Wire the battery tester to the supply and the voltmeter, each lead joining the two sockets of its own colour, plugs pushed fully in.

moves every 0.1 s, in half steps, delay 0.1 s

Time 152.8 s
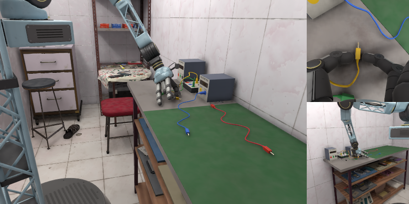C522 R532597507550578463453488412015t500479657i530625657m500518660r470625657e434452568

Rt500502501m500495500
Rt500502501m500495500
Rt500498501m500499500
R498502496t500502499i500498502m500493496r500497503
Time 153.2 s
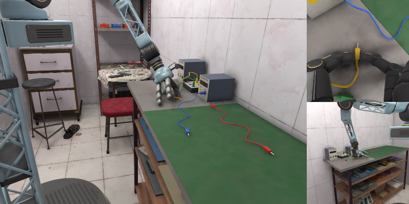C522 R532597507550578463453488412008t500482657i530625657m500513660r470625657e434452568

R498494496t500507496i500494505m500485490r500493506
R500484497t500512494i500493506m500480487r500493506
R501472498t500508496i500492506m500487492r500492506
R500470500t500506498i500492506m500491496r500492506
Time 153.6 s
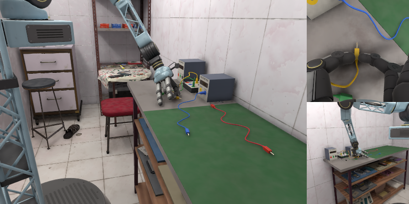C522 R532595507550578462453488412005t500482656i530620661m500511659r470619662e434450567

R498470499t500505498i500492506m500492497r500492506
R500470500i500492505r500492505
R500474500i500492505r500492505
R501482498t500506497i500492505m500491495r500492505
